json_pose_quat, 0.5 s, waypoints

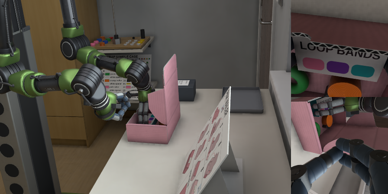R 387 -132 916, 23 89 -40, 3 40 91, 0, tips 0 -4 144, 12 4 147, -12 5 146. L 407 122 746, 6 -11 -99, 7 99 -10, 110, tips 0 64 145, 12 -63 147, -12 -63 147. Base. Camera 734 -1224 1390, -22 90 -36, 97 21 -8
{"right": {"position": [0.387, -0.132, 0.916], "rotation": [0.089, 0.074, 0.833, 0.541], "gripper": 0.000, "thumb": [0.000, -0.004, 0.144], "index": [0.012, 0.004, 0.147], "middle": [-0.012, 0.005, 0.146]}, "left": {"position": [0.407, 0.122, 0.746], "rotation": [0.033, 0.036, 0.997, -0.053], "gripper": 0.110, "thumb": [0.000, 0.064, 0.145], "index": [0.012, -0.063, 0.147], "middle": [-0.012, -0.063, 0.147]}, "base": [0.000, 0.000, 0.000]}

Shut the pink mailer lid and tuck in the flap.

{"right": {"thumb": [0.000, -0.002, 0.144], "index": [0.012, 0.001, 0.145], "middle": [-0.012, 0.004, 0.146]}, "left": {"position": [0.406, 0.122, 0.751], "gripper": 0.120, "thumb": [0.000, 0.070, 0.145], "index": [0.012, -0.068, 0.147], "middle": [-0.012, -0.067, 0.147]}}
